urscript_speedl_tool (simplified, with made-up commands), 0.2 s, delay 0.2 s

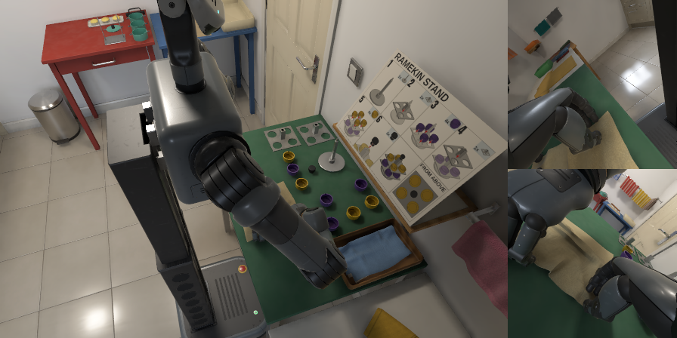R 143 1132 665, 1 100 1, -31 -1 95, 15, tips 17 33 123, 25 61 124, 6 66 125, -14 66 121. L -9 1133 626, 0 100 0, -30 0 96, 15, tips 17 -32 122, 25 -63 124, 6 -64 124, -14 -66 121. Base. Camera 1148, -1 77 64, 100 1 0

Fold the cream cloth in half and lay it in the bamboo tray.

right: speedl(in_tool([0.006, -0.060, -0.001, 0.00, 0.00, 0.00]), a=5)
right: rq_move(184)
right: set_thumb([0.000, -0.009, 0.000])
right: set_index([0.000, 0.006, 0.000])
right: set_middle([0.000, 0.000, 0.000])
right: set_ring([0.000, 0.000, 0.000])
left: speedl(in_tool([0.000, -0.063, 0.004, 0.00, 0.00, 0.00]), a=5)
left: rq_move(218)
left: set_thumb([-0.014, 0.081, 0.029])
left: set_index([-0.001, -0.007, 0.001])
left: set_middle([0.000, -0.008, 0.000])
left: set_ring([0.000, 0.000, 0.000])
set_base([0.000, 0.000, 0.00])
